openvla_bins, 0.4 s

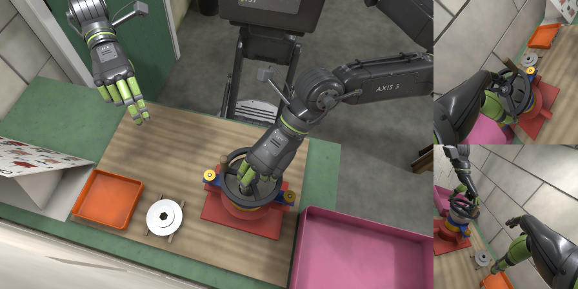R -169 -82 593, 24 80 55, 34 46 -82, 96, tips 15 -12 123, 23 106 124, 6 106 125, -10 40 66, -21 39 60. L 94 53 613, 3 46 89, 72 -62 30, 82, tips 15 2 125, 24 -95 126, 6 -95 125, -10 -40 61, -21 -40 55. Base. Camera 787, -3 -46 -89

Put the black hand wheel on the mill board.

128 128 128 128 128 128 255 128 128 128 128 128 128 128 128 128 128 128 128 128 128 128 128 122 116 128 128 128 178 128 128 128 128 128 128 128 128 128 128 128 127 128 128 127 128 128 128
